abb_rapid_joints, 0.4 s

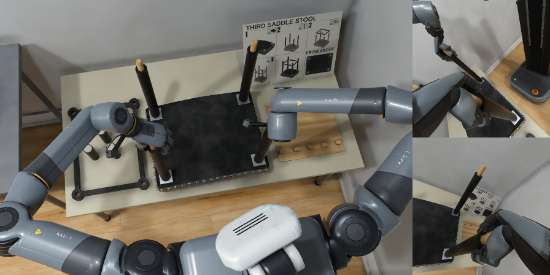R joints 101 77 -107 128 -115 72 -74, 442 -184 463, -11 4 -99, 86 -49 -11, 36, tips 17 20 124, 26 73 125, 6 73 124, -15 72 121. L joints 65 83 -80 106 -57 60 101, 442 186 461, 2 11 -99, 19 98 11, 36, tips 16 -20 124, 26 -72 125, 6 -73 124, -15 -73 121. Torso joints 686. Base. Camera 55 98 1550, 34 -6 -94, -19 -98 0
T_ROB_R: MoveAbsJ [101.2,76.6,-107.3,127.5,-115.0,71.7,-73.6], vmax, fine, tool0;
T_ROB_R: g_MoveTo 36.4;
T_ROB_R: Set_thumb [16.6,20.3,123.8];
T_ROB_R: Set_index [25.9,73.0,124.8];
T_ROB_R: Set_middle [5.6,73.3,124.4];
T_ROB_R: Set_ring [-14.8,72.0,121.4];
T_ROB_L: MoveAbsJ [65.0,83.3,-80.5,105.8,-56.7,59.5,100.7], vmax, fine, tool0;
T_ROB_L: g_MoveTo 35.6;
T_ROB_L: Set_thumb [16.3,-20.4,123.7];
T_ROB_L: Set_index [25.8,-72.4,125.1];
T_ROB_L: Set_middle [5.6,-72.6,124.5];
T_ROB_L: Set_ring [-14.9,-72.7,121.4];
Set_torso [686.3];
Set_base [0.0,0.0,0.0];

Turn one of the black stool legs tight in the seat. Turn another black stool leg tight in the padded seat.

T_ROB_R: MoveAbsJ [104.5,88.2,-115.4,128.2,-111.9,44.7,-121.3], vmax, fine, tool0;
T_ROB_R: g_MoveTo 18.8;
T_ROB_R: Set_thumb [17.7,28.9,122.0];
T_ROB_R: Set_index [25.8,66.6,123.1];
T_ROB_R: Set_middle [5.6,70.3,123.8];
T_ROB_R: Set_ring [-13.8,66.0,121.4];
T_ROB_L: MoveAbsJ [66.7,93.2,-83.6,117.9,-71.4,38.8,147.0], vmax, fine, tool0;
T_ROB_L: g_MoveTo 17.6;
T_ROB_L: Set_thumb [17.9,-31.9,121.9];
T_ROB_L: Set_index [24.7,-63.6,123.3];
T_ROB_L: Set_middle [5.6,-68.8,123.9];
T_ROB_L: Set_ring [-13.7,-64.6,120.5];
